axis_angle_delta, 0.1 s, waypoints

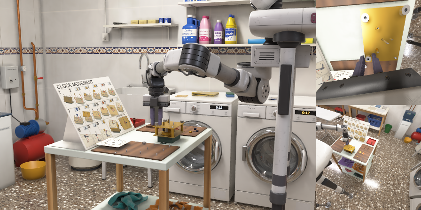R 640 39 82, 0 0 -100, -99 -13 0, 21. Base. Camera 53 1456 403, 37 -91 -16, -93 -38 0

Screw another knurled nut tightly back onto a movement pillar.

position: 0.0 0.0 -0.1; rotation: 0.00 0.00 1.00 11.7; gripper: 0.0
base: 0.0 0.0 0.0
